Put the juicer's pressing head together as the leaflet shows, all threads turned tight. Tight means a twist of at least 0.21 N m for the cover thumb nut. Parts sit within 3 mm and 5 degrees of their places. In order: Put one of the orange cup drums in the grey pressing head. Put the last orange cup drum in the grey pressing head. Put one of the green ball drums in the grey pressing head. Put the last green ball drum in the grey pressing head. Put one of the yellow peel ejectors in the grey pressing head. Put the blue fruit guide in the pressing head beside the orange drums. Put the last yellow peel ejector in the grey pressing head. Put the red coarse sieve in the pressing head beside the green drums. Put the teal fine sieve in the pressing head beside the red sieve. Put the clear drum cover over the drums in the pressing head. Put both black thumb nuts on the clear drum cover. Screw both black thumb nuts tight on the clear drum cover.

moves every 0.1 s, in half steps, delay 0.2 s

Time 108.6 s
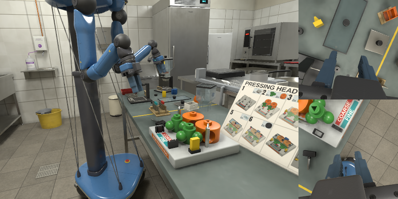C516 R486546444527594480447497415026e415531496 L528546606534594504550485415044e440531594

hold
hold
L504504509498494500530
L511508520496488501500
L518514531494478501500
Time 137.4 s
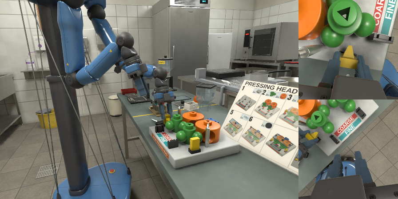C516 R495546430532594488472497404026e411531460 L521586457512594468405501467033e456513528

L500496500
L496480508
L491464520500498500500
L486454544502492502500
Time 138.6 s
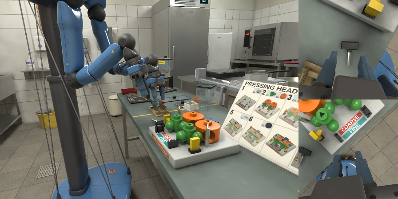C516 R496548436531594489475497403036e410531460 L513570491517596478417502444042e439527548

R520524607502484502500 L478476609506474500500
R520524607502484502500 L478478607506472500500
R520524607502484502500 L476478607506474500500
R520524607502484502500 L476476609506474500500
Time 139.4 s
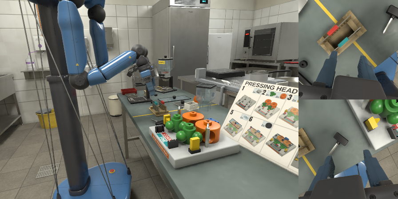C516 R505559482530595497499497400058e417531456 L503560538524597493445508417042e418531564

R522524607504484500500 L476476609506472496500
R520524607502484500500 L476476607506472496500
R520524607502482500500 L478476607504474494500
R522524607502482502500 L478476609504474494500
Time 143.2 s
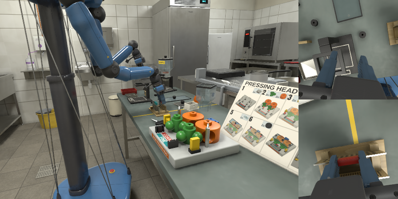C516 R522591542527596508529500404039e448523483 L490546597531594514492517402042e408531561

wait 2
R500478500
R500456496
R499434482502500500500
R499420462
R498418440504498498500
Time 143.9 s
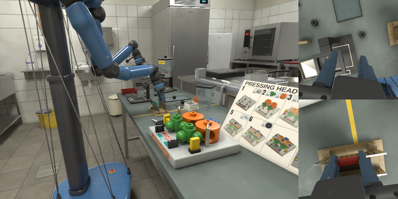C516 R522584541527596509529500404039e447524481 L490546597531594514492517402042e408531561

R499422426506498496500
R499428418506500498500
R499432414504500498500
R499440410502500496500
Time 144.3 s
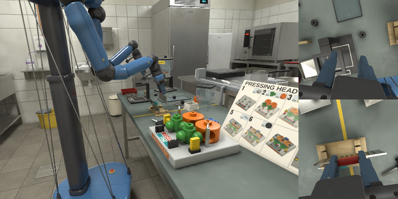C516 R522567528529595513530504405039e441528472 L490546597531594514492517402042e408531561

R499450404
R498468396496500498500
R498482390494500496500
R498492386492502496500
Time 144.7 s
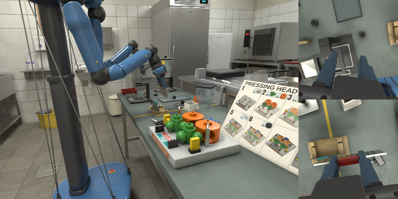C516 R521554507531594515530505405039e436530465 L490546597531594514492517402042e408531561

R498498386490502498500
R498500386492502500500
R498500386492502500500
R498502388492500500500
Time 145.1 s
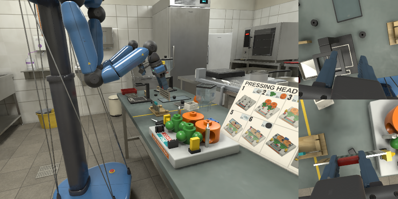C516 R521553483533594510530499405039e431531459 L490546597531594514492517402042e408531561

R498500388492500500500
R496500386492502500500
R496502386492502500500
R498504388494502502500
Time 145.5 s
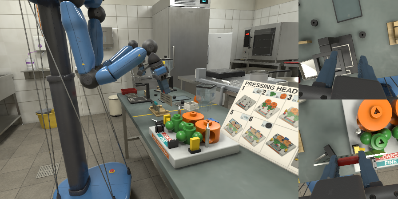C516 R520553458533594505530495405039e428531456 L490546597531594514492517402042e408531561

R498506388494502502500
R498524394498500500500
R499544408502498500500
R498562438508498500500
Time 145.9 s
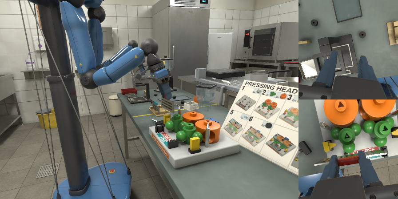C516 R519554437532595501529492405039e430531454 L490546597531594514492517402042e408531561

R499574470512498498500
R498562492510500498500
R500540500506500500500
R500518500
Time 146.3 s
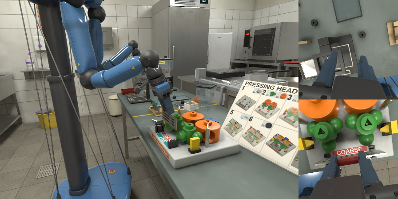C516 R519566423532594508531497405039e430531452 L490546597531594514492517402042e408531561

R500504500
hold
hold
R498506500502500498500
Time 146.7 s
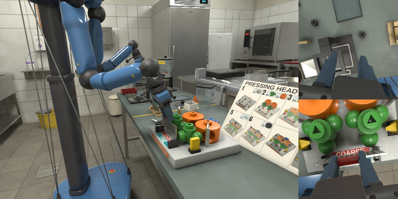C516 R519572423532594510531500405039e430531452 L490546597531594514492517402042e408531561

R498514500
R498516500
R500516500
R500524500
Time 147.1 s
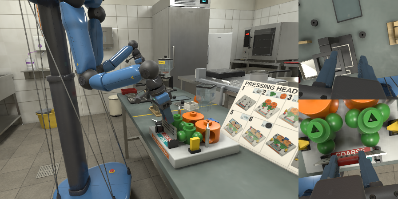C516 R519574423533594511531501405039e429531452 L490546597531594514492517402042e408531561

R500530500
R500528500
R500520500
R500510500
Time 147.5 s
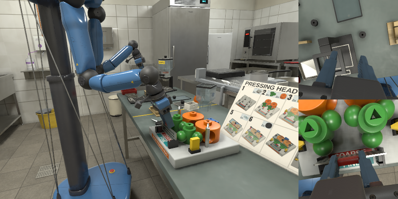C516 R519580423533594511531501405039e429531452 L490546597531594514492517402042e408531561

hold
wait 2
R498502500500500502511
hold
R500502502500500500500
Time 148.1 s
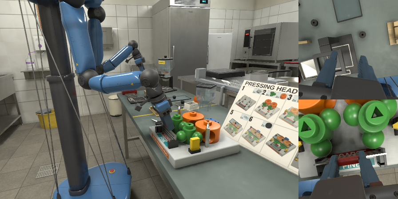C516 R519581423533594511531500405039e429531452 L490546597531594514492517402042e408531561

R500502500
hold
hold
R496488500
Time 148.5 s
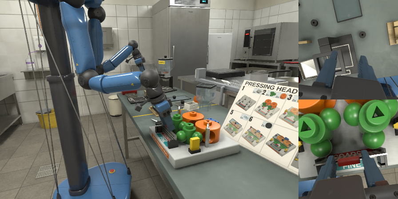C516 R519582423533594511531500405050e429531452 L490546597531594514492517402042e408531561

R490472498
R486458512498500500508
R483448539492502500500
R482452567490502502500
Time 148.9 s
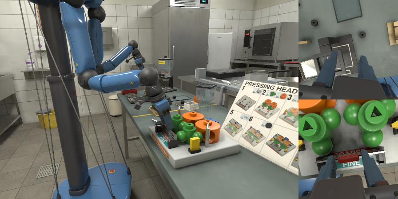C516 R518578423533594511531500405050e427531453 L490546597531594514492517402042e408531561

R485468590492502502500
R488484604
R490494606
R490498606
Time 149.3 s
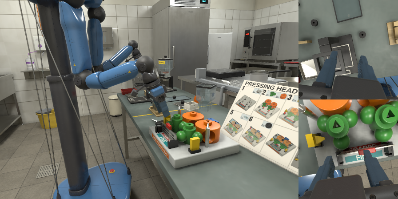C516 R514569439533594504529494405058e419531457 L490546597531594514492517402042e408531561

R490500608504500498500
R490500610506500498500
R490500610506498500500
R490500610506498502500
